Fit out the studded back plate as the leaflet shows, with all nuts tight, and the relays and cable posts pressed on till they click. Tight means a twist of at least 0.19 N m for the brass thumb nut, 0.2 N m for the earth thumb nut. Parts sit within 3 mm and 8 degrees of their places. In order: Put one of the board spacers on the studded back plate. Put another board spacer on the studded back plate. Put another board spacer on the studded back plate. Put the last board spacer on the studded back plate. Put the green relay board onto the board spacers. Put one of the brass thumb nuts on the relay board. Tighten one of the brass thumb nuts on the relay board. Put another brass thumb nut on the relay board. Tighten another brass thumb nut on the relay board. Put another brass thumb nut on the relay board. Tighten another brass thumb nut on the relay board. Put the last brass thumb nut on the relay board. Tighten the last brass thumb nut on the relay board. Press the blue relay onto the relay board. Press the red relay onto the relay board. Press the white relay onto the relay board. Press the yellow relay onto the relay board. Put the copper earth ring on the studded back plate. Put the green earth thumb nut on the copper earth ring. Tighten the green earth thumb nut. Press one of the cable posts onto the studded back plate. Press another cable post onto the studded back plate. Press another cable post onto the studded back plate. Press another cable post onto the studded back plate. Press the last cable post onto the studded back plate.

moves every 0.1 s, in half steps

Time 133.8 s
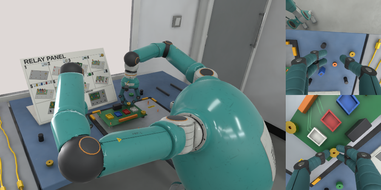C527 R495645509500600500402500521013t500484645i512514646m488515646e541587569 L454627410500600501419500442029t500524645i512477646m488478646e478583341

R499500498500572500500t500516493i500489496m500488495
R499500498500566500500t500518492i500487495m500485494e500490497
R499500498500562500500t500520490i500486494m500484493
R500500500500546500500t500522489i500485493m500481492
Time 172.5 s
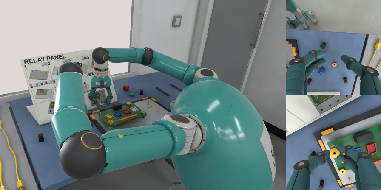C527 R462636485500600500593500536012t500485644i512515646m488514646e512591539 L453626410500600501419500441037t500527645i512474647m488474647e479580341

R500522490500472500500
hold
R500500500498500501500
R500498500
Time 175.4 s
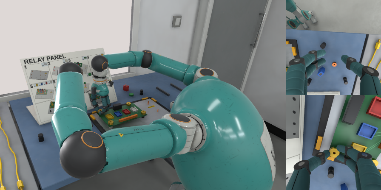C527 R461645486500600500578500437013t500485644i512515646m488514646e513594540 L453627410500600500419500441037t500527645i512474647m488474647e479580341

R501498502499608498500
R501498502498610501500e502490503
R500498500500610500500
R502498499500610500500
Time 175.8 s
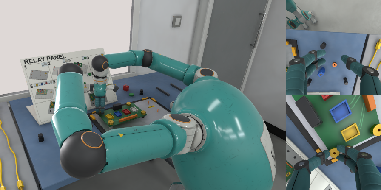C527 R462645486500600500505500400013t500485644i512515646m488514646e513593541 L453627410500600500419500441037t500527645i512474647m488474647e479580341

R502498499500610500500
R502498499500608500500e503488500
R502498499500608500500 Le500502500
R500498497498610501500
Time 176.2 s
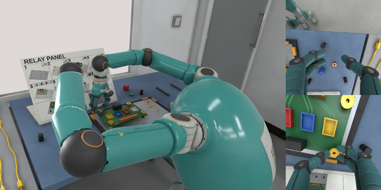C527 R462645486500600500438500421013t500484645i512515646m488513646e513592541 L453627410500600500419500441037t500527645i512474647m488474647e479580341

R500498497498610501500e501494502
R500498497500610500500
R499498498499610498500
R499498498499610498500e503490500
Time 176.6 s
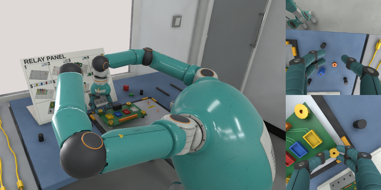C527 R462645486500600500400500494012t500484645i512515645m488513646e513591541 L453627410500600500419500441037t500527645i512474647m488474647e479581341

R499498498500610500500
R499498498500610500500
R499498498500610500500e500488497
R499498498500608500500
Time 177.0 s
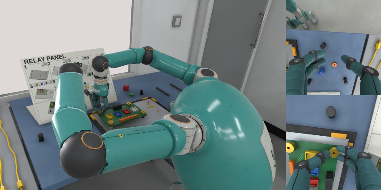C527 R462645485500600500436500576012t500484645i512515645m488513646e513589541 L453627410500600500419500441037t500527645i512474647m488474647e479581341

R497498500500610500500
R497498500498610501500e500488500
R497498500500602500500t500516493i500488496m500488495
R497498500500564500500t500506498i500496499m500496499
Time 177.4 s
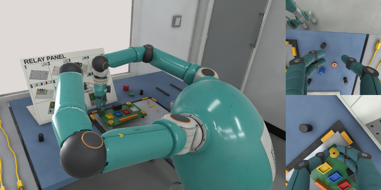C527 R462645485500600500511500599013t500484645i512515646m488513646e514587540 L453627410500600500419500441037t500527645i512474647m488474647e479580341

R497496500500524500500t500499500i500501500m500501500
Rt500498500i500502500m500502500
R500498500t500497500i500503500m500502500
Rm500502499
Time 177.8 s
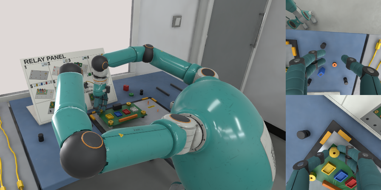C527 R462645485500600500522500598017t500482645i512517646m488516646e514586540 L453627410500600500419500441037t500527645i512474647m488474647e479580341

Ri500502499
R500498500i500500499
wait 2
R500500500
hold
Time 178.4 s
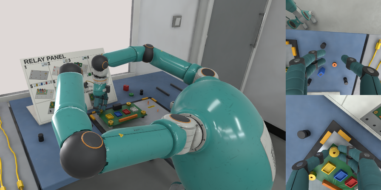C527 R462644485500600500521500598021t500480645i512519645m488518645e514586540 L453627410500600500419500441037t500527645i512474647m488474647e479580341

R500498500500492500500
R500498500500454500500
R501498502500412500500e500504503
R501498502500394500500
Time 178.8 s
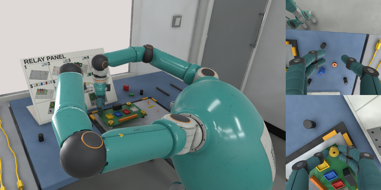C527 R462644485500600500477500597021t500480645i512519645m488518645e514587540 L453627410500600500419500441037t500527645i512474647m488474647e479580341

R501498502501390502500
R501498502501390502500t500499500m500501501e500506503
R501498502500392500500i500501501m500502501
R501498502500390500500t500498500i500502501
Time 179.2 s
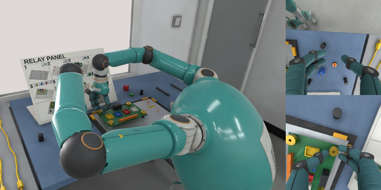C527 R462643486500600500412500548022t500480645i512519646m488519646e514589541 L453627410500600500419500441037t500527645i512474647m488474647e479581341

R500498500500390500500e500502500
R500498500500392500500m500501500
R498500501500392500500m500501500
R500504503502390499500
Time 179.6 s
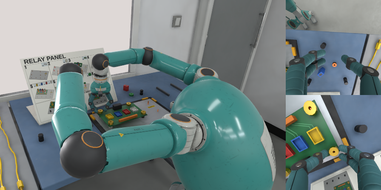C527 R462643486500600500405500468025t500478645i512520646m488520646e513590541 L453627410500600500419500441037t500527645i512474647m488474647e479580341

R498498501501390502500e500502500
R498500501501390502500 Le498506501
R498500501500390500500
R500500500502390499500e500504500
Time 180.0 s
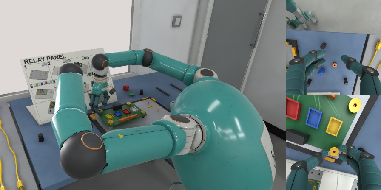C527 R462643486500600500451500413025t500478645i512520646m488521646e513592541 L453627410500600500419500441037t500527645i512474647m488474647e479581341

R499498498501392502500
R499502498500392500500
R499502498500390500500
R497500500500390500500e498500497
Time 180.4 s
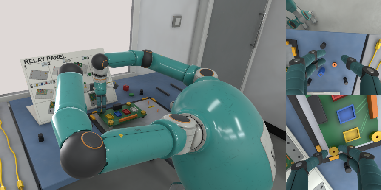C527 R462643486500600500541500409025t500478645i512520646m488521646e513594541 L453627410500600500419500441037t500527645i512474647m488474647e479580341

R499502498500392500500
R499500498501390502500
R499502498501390502500
R500502500500390500500e499500498
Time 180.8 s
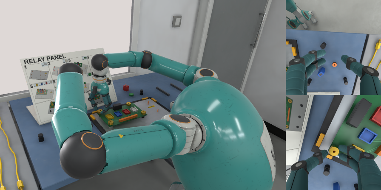C527 R461644485500600500595500469025t500478645i512520646m488521646e512595540 L453627410500600500419500441037t500527645i512474647m488474647e479581341

R500504500500392500500t500503500i500497500m500496500
R502502499501392502500t500504500i500496500
R502504499501398502500m500496500
R499502498500436500500t500504500i500496500m500495500
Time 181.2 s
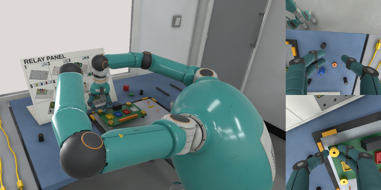C527 R461644485500600500590500543018t500482645i512518646m488517646e512596540 L453627410500600500419500441037t500527645i512474647m488474647e479581341

R499504498t500504500i500501500
R500502500500496500500t500504500m500501500
R500502500t500504499i500496499m500496499
Rt500512495i500488496m500489496
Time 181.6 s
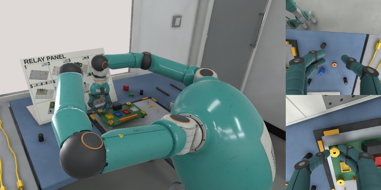C527 R461644485500600500588500547017t500484646i512518646m488517647e512596540 L453627410500600500419500441037t500527645i512474647m488474647e479581341

Rt500520490i500481493m500482493
R500502500500508500500t500522489i500481493m500481492
R500500500500548500500t500522489i500481493m500481492e499494498
R501500502500588500500i500482493
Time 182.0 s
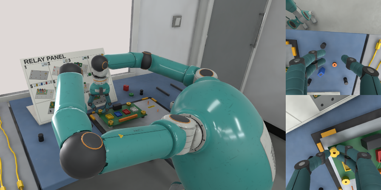C527 R461644485500600500594500533012t500485645i512515646m488514646e512596540 L453627410500600500419500441037t500527645i512474647m488474647e479581341

R501500502500606500500t500522489
R501500502500610500500e501494502
R501500502500610500500
R501500502500608500500
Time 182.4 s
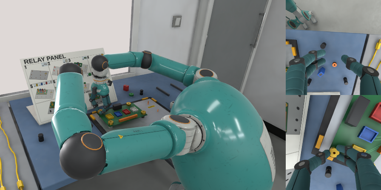C527 R461644486500600500583500445012t500485645i512515646m488514646e512595540 L453627410500600500419500441037t500527645i512474647m488474647e479581341

R501500502500610500500e504490502
R503500500498610501500
R503500500498608501500
R502500499499608498500
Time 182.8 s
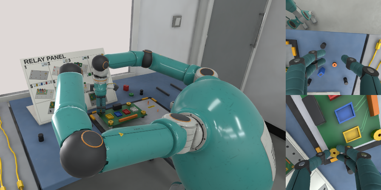C527 R462645486500600500516500401012t500485645i512515646m488514646e513594541 L453627410500600500419500441037t500527645i512474647m488474647e479580341

R502500499499610498500e500492500
R502500499500610500500
R503500498500610500500
R500500497500610500500
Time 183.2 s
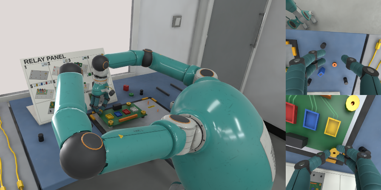C527 R462645486500600500437500422012t500485645i512515646m488514646e513593541 L453627410500600500419500441037t500527645i512474647m488474647e479581341

R500500497500610500500e500488497
R500500497500610500500
R500500497498608501500
R500500497498610501500
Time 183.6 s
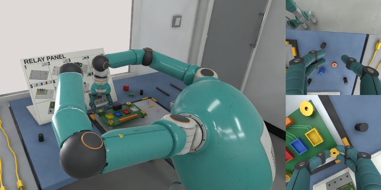C527 R462645486500600500400500494012t500485645i512515646m488514646e513591541 L453627410500600500419500441037t500527645i512474647m488474647e479581341

R499500496500610500500e500490497
R498500497500610500500
R498500497500610500500
R499500498497610500500
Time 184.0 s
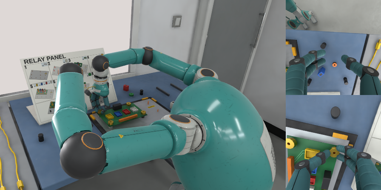C527 R462645485500600500428500570012t500485645i512515646m488514646e513590540 L453627410500600500419500441037t500527645i512474647m488474647e479581341

R499500498498610501500e503486500
R497500500500610500500
R497500500500610500500
R497498500499602498500t500517492i500487495m500486495
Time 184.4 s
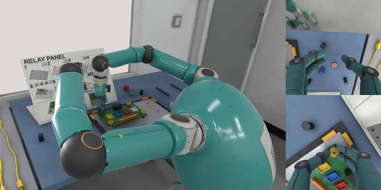C527 R462645485500600500503500600012t500485645i512515646m488514646e514588540 L453627410500600500419500441037t500527645i512474647m488474647e479581341

R497498500499564498500t500506498i500495499m500495499
R500498500500524500500t500499500i500501500m500501500
R500496500t500498500i500502500m500502500
R500496500500496500500t500497499i500503499m500503499
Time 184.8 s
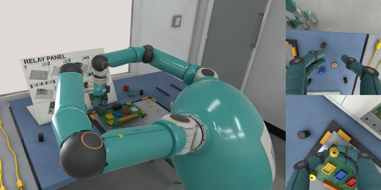C527 R462644485500600500522500598017t500482645i512517647m488517647e513587540 L453627410500600500419500441037t500527645i512474647m488474647e479581341

R500498500500484500500t500497499i500503499m500503499
R500500500500470500500t500497500i500503500e498498501
R500500500500464500500i500502500m500502500
R500498500500464500500m500501500
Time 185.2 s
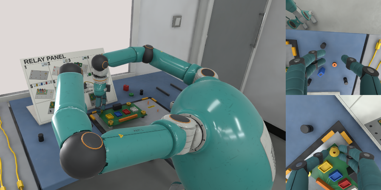C527 R462644485500600500500500600023t500480645i512520646m488519646e513587540 L453627410500600500419500441037t500527645i512474647m488474647e479581341

R500500500500464500500
R503500500500458500500
R503498500500434500500m500501500e502498503
R501498502500406500500t500499500
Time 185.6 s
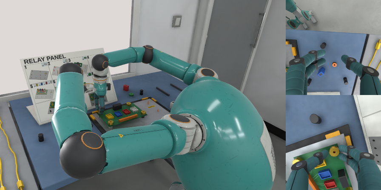C527 R462643485500600500458500591023t500479645i512520646m488520646e514588540 L453627410500600500419500441037t500527645i512474647m488474647e479581341

R500498500501394502500
R500500500501390502500
R501498502500390500500e497506500
R501498502500392500500
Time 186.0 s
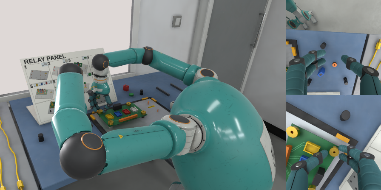C527 R462644485500600500405500530025t500479645i512520646m488520646e513590541 L453627410500600500419500441037t500527645i512474647m488474647e479581341

R501498502500392500500i500501500
R500496503500390500500e501502502
R500500503500390500500
R498502501501390502500
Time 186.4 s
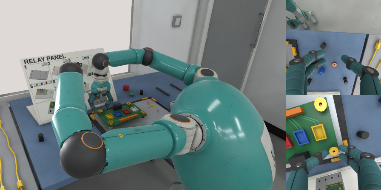C527 R462642486500600499409500459025t500478645i512521646m488520646e513591541 L453627410500600500419500441037t500527645i512474647m488474647e479580341

R498504501503390500500
R500500500500390500500e499500498
R500500500500390500500
R498498501501392502500
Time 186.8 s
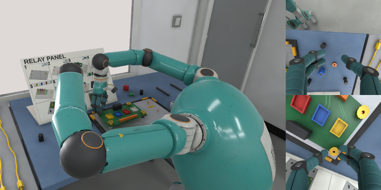C527 R462643486500600500470500405025t500478645i512521646m488520646e513592541 L453627410500600500419500441037t500527645i512474647m488474647e479580341

R497500500500392500500
R497500500500390500500
R499502498501390502500e499500498
R499502498501390502500
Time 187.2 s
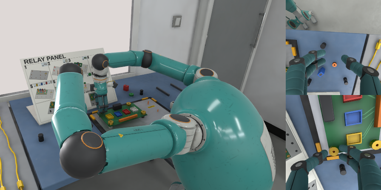C527 R462643486500600500559500419025t500478645i512521646m488520646e513594541 L453627410500600500419500441037t500527645i512474647m488474647e479580341

R499502498502390499500
R499504498502392499500
R499502498500390500500e500502500
R500502500500390500500t500503500i500497500m500497500
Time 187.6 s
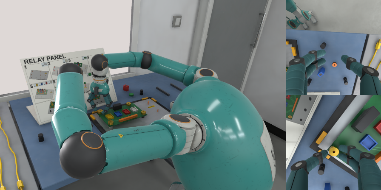C527 R461644485500600500599500489025t500479645i512521646m488520646e512595540 L453627410500600500419500441037t500527645i512474647m488474647e479581341

R500502500501390502500t500504500i500490500m500496500
R499502498501398502500
R500502497500436500500t500504500i500496500m500496500
R502504499t500499500i500501499m500496500
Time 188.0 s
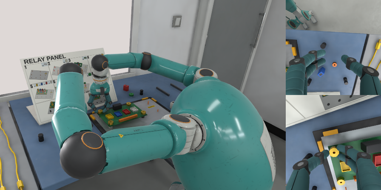C527 R462644485500600500589500546017t500482645i512516647m488516646e512597540 L453627410500600500419500441037t500527645i512474647m488474647e479581341

Ri500502499m500496500
R499502498500500500500t500508497i500491497m500496498
Rt500516494i500485496m500490496e499496498
Rt500511496i500489497m500493497
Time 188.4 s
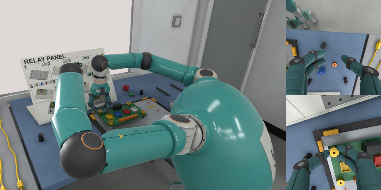C527 R462644485500600500588500547015t500484644i512516646m488515646e512597540 L453627410500600500419500441037t500527645i512474647m488474647e479581341

R500500500t500511496i500488496m500491497
R500500500500508500500t500515494i500485495m500489496
R498500501500546500500
R498500501500588500500e500496500
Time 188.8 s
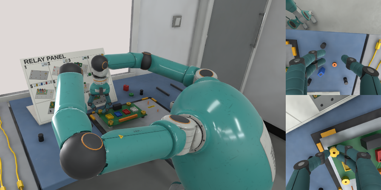C527 R461644485500600500597500524014t500484645i512515647m488514646e512596540 L453627410500600500419500441037t500527645i512474647m488474647e479581341

R498500501498606501500
R500500503498610501500t500516493i500485494m500488495
R501500502500610500500t500518492i500483493m500487495e503490500
R501500502500610500500t500520490i500481492m500485494
